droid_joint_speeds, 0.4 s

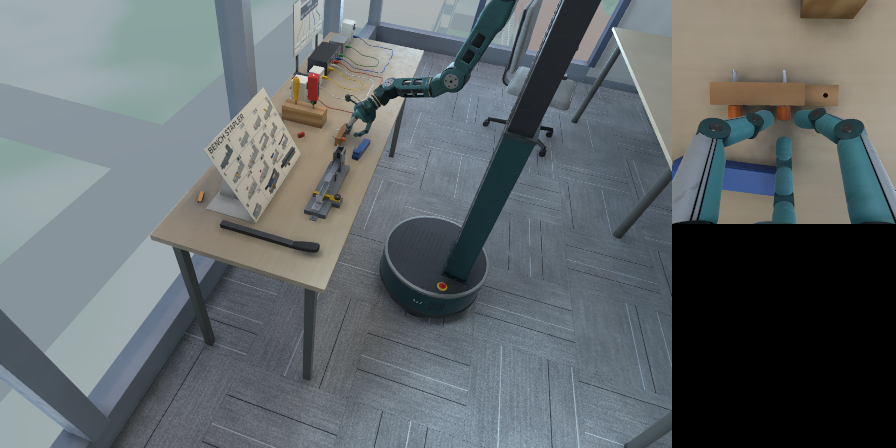R joints 6 8 62 62 -51 65, 514 48 42, 42 6 -91, -32 -92 -21, 27, tips 0 -22 153, 18 11 153, -19 11 153. Torso joints 838. Base. Camera -8 1458 1024, 25 -64 -72, -90 -43 7

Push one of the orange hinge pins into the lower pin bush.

[-0.02, 0.10, -0.26, 0.12, 0.08, -0.18, 0.82, 0.000, 0.000, 0.000, 0.000, 0.000, 0.000, 0.000, 0.000, 0.000, 0.000, 0.000, 0.000, 0.000]
